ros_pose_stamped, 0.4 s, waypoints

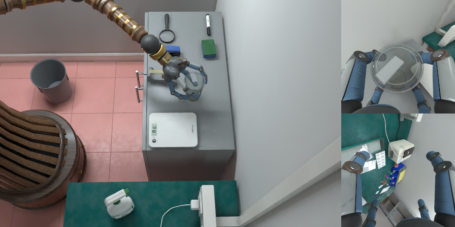R 661 -715 271, 70 -42 -57, 34 -51 79, 195, tips 0 -110 179, 109 0 179, 0 109 179, -109 0 179. L 968 79 118, 69 -46 -56, -7 -81 59, 101, tips 0 62 178, 56 -1 178, 1 -59 179, -55 0 179. Camera 840 -670 1470, 1 42 -91, 100 -1 1
right_pose: {position: {x: 0.6610, y: -0.7153, z: 0.2713}, orientation: {x: 0.823, y: 0.330, z: 0.278, w: 0.369}}
right_gripper: {position: 0.1954}
right_thumb: {thumb_x: 0.0000, thumb_y: -0.1097, thumb_z: 0.1789}
right_index: {index_x: 0.1094, index_y: 0.0000, index_z: 0.1790}
right_middle: {middle_x: 0.0000, middle_y: 0.1095, middle_z: 0.1790}
right_ring: {ring_x: -0.1094, ring_y: 0.0000, ring_z: 0.1790}
left_pose: {position: {x: 0.9681, y: 0.0792, z: 0.1184}, orientation: {x: 0.879, y: 0.086, z: 0.362, w: 0.299}}
left_gripper: {position: 0.1013}
left_thumb: {thumb_x: 0.0000, thumb_y: 0.0621, thumb_z: 0.1784}
left_index: {index_x: 0.0557, index_y: -0.0010, index_z: 0.1776}
left_middle: {middle_x: 0.0005, middle_y: -0.0588, middle_z: 0.1787}
left_ring: {ring_x: -0.0552, ring_y: 0.0005, ring_z: 0.1785}

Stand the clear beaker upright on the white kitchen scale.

right_pose: {position: {x: 0.6604, y: -0.7155, z: 0.2718}, orientation: {x: 0.824, y: 0.332, z: 0.274, w: 0.369}}
right_thumb: {thumb_x: 0.0000, thumb_y: -0.1096, thumb_z: 0.1789}
right_middle: {middle_x: 0.0000, middle_y: 0.1094, middle_z: 0.1790}
left_pose: {position: {x: 0.9315, y: 0.0554, z: 0.1412}, orientation: {x: 0.878, y: 0.083, z: 0.362, w: 0.301}}
left_gripper: {position: 0.0866}
left_thumb: {thumb_x: 0.0000, thumb_y: 0.0567, thumb_z: 0.1779}
left_index: {index_x: 0.0487, index_y: 0.0018, index_z: 0.1766}
left_middle: {middle_x: -0.0033, middle_y: -0.0458, middle_z: 0.1757}
left_ring: {ring_x: -0.0441, ring_y: -0.0045, ring_z: 0.1755}
